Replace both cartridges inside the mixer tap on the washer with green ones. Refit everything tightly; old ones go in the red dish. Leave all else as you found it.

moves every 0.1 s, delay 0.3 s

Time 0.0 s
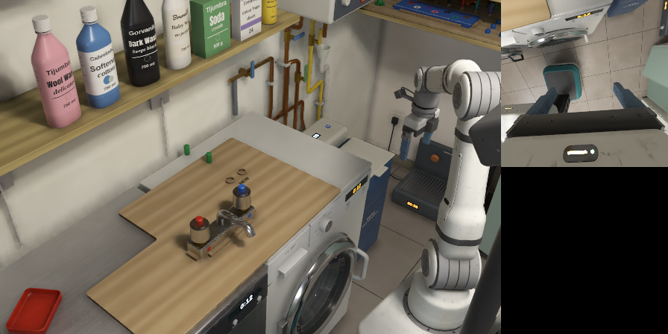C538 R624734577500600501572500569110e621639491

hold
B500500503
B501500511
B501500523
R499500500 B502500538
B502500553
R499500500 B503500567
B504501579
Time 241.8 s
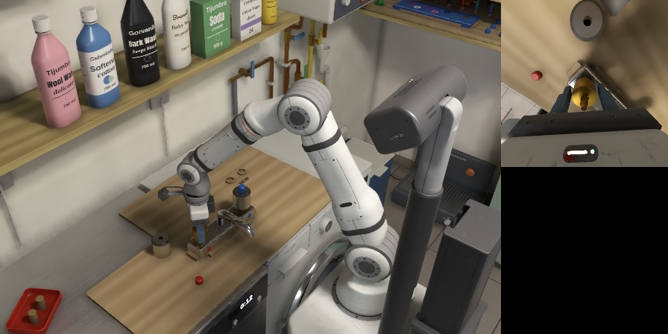C538 R467768522500600500471500596050e532649495

R501499500500471500500
hold
R500500500
R500500500500500500460
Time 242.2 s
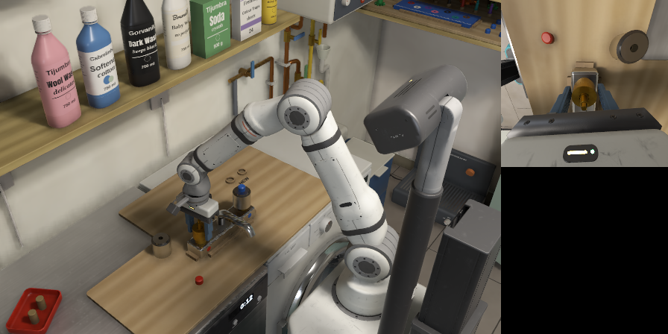C538 R467768522500600500412500548050e532649495

R500500500500500500460
R500500500500500500460
R500500500500500500460
R500500500500500500490
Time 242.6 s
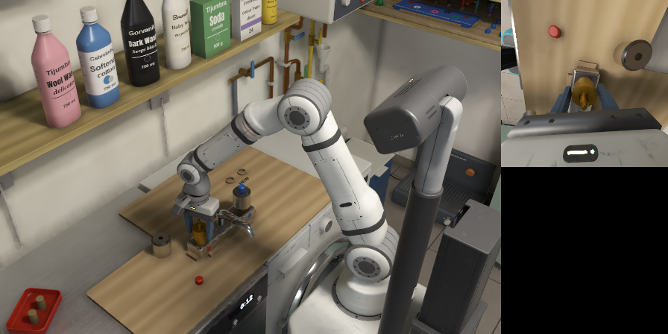C538 R467768523500600500408500540050e532649495

R500500500500500500490
R500500500500509500490
R500500500500529500500
R500500500500548500500
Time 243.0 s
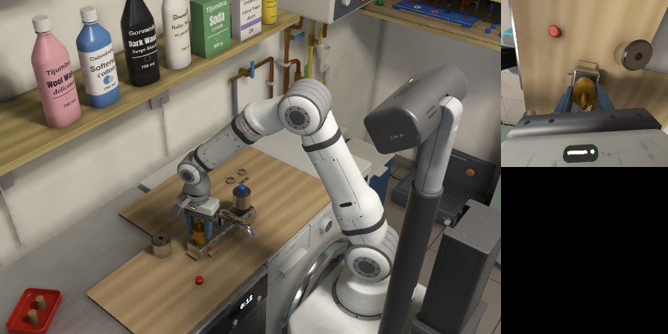C538 R467768523500600500408500540041e532649495

R500500500500556500500
R500500500501558500500
R500500500501558500500
R500500500501558500500
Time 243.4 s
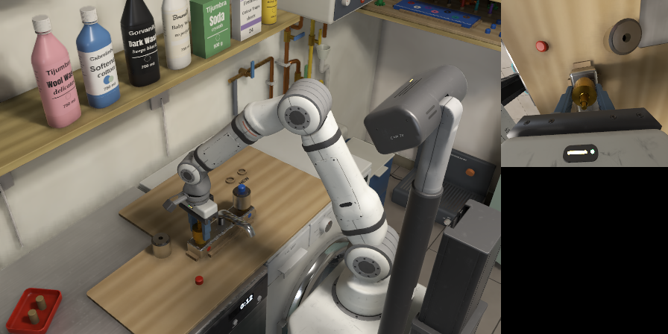C538 R467768523500600500435500576041e532649496

R500500500501558500500
R500500500501558500500
R500500500501558499500
R500500500501557499500
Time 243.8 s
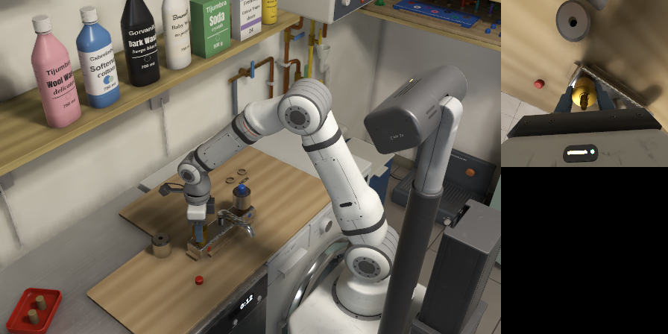C538 R467768522500600500510500599041e532648496

R500500500501557499500
R500500500501558499500
R500500500501558499500
R500500500501558499500
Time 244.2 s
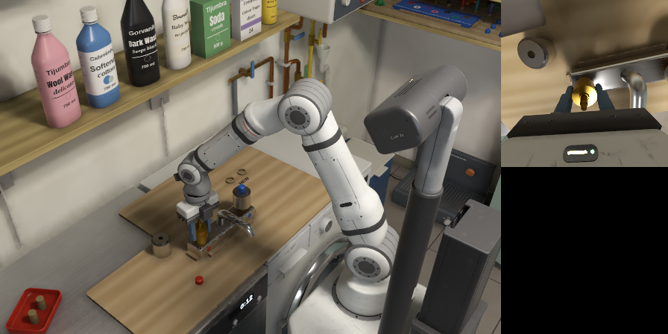C538 R467768522499600500579501562041e532648496

R500500500501558499500
R500500500501558499500
R500500500500558499500
R500500500500558499500
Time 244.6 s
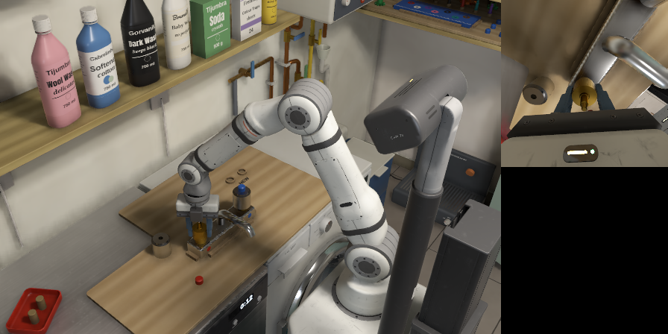C538 R467768522499600500599501485041e532648495

R500500500500558499500
R500500500500558499500
R500500500500558499500
R501500500500549499500
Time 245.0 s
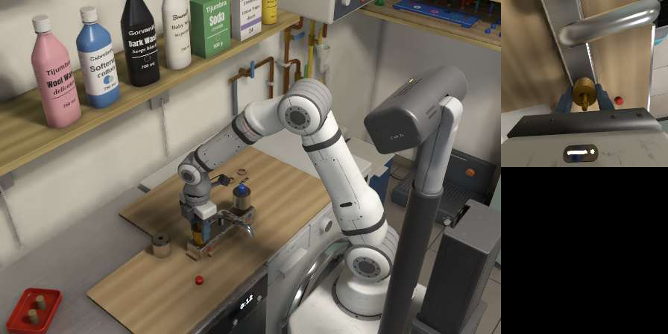C538 R467768522499600500558501418041e532648495

R501500500500529499500
hold
hold
hold
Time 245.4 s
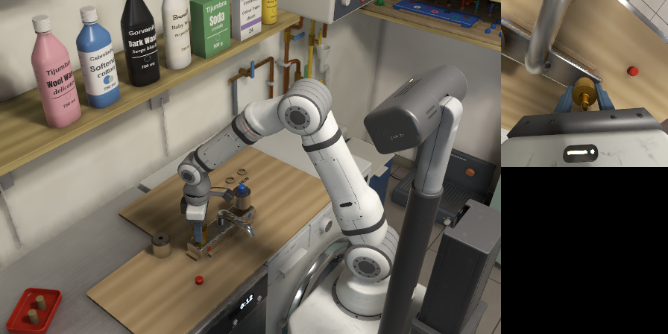C538 R467768522499600500489500401041e532648495

R501500500500500499510
R501500500500500499509
hold
hold
R499500500500491500500
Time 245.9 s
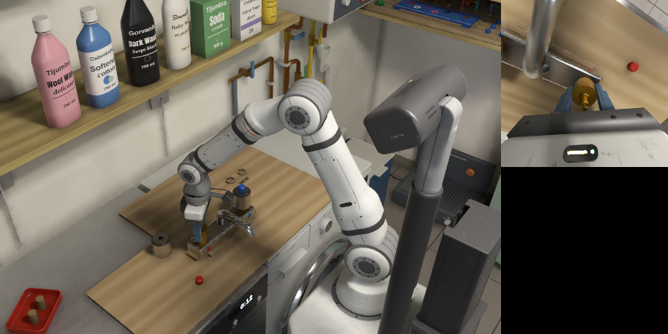C538 R467768522499600500485500401043e532648495

R500500500500471500500
R500499500499452500500
R500499500499444500500
R500500500500442500500
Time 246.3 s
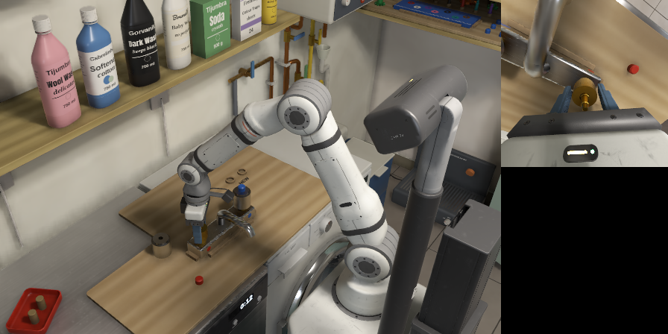C538 R467769523500600500494500400050e532649496

R500500500500442500500
R500500499500442500500
R500499500499443500500
R500500500499443500500
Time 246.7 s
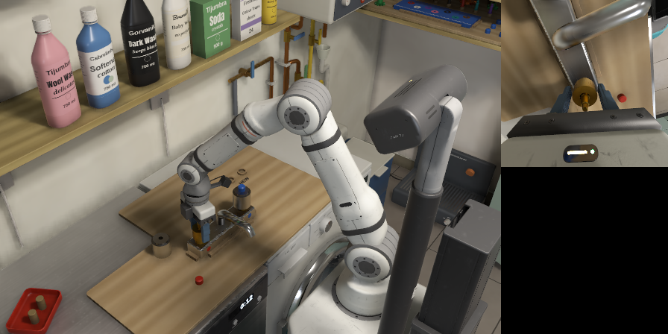C538 R467769523500600500566500424050e532649496

R500500500500442500500
R500500500500442500500
R500499500500442500500
R500499500499442500500
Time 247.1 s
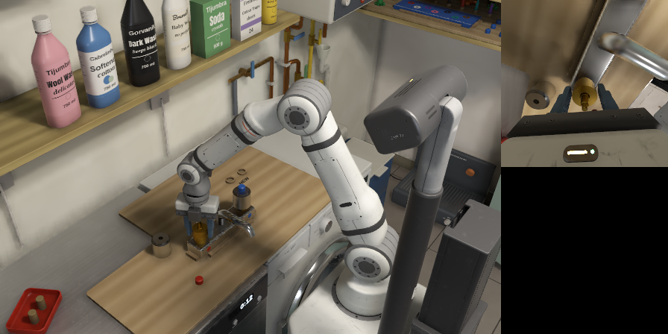C538 R467768522500600500600500494050e532649496

R500500500499442500500
R500500500500443500500
R500500500500443500500
R501500500500442500500
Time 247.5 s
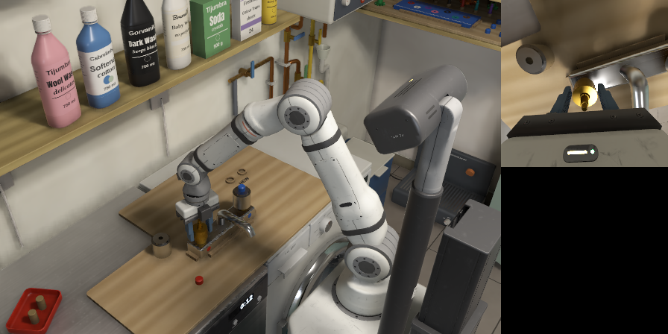C538 R467768522500600500573500569050e532649495

R500500500499442500500
R500500500499442500500
R500499500500442500500
R500499500500442500500
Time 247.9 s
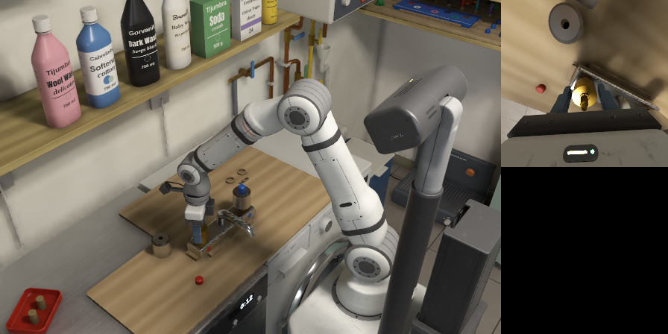C538 R467768522500600500501500600050e532649495

R500499500500442500500
R500500500500451500500
R500500500500472500500
R501500500500490500500
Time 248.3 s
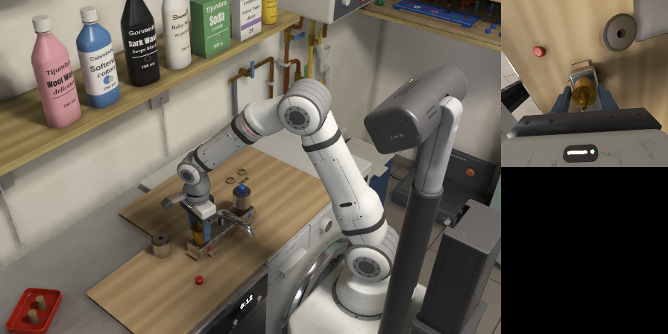C538 R467768522500600500428500570050e532649495

R500500500
R500500500500500500460
R500500500500501500460
R500500500500500500460
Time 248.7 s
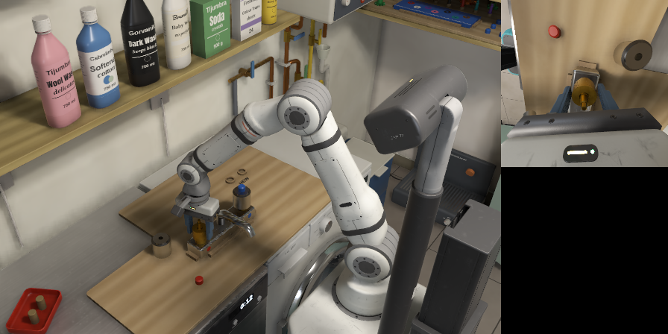C538 R467768522500600500408500540050e532649495

R500500500500500500490
R500500500500508500490
R500500500500529500490
R500500500500548500500
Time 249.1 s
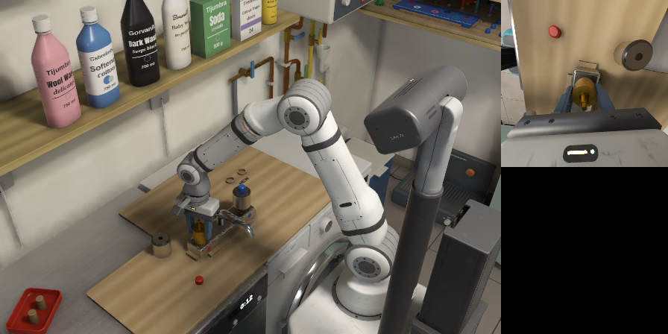C538 R467768522500600500408500540042e532649495

R500500500500557500500
R500500500501558500500
R500500500501558500500
R500500500501558500500
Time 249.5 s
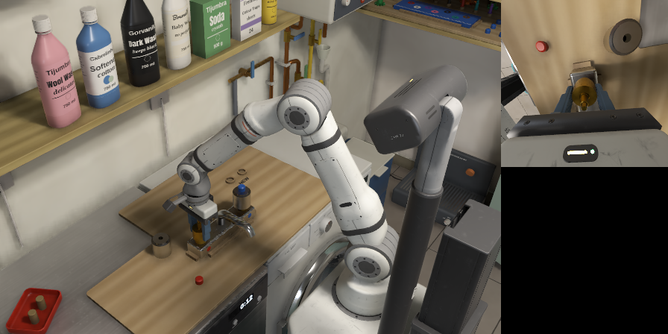C538 R467768522500600500435500576041e532649496

R500500500501558500500
R500500500501557500500
R500500500501557500500
R500500500501558499500
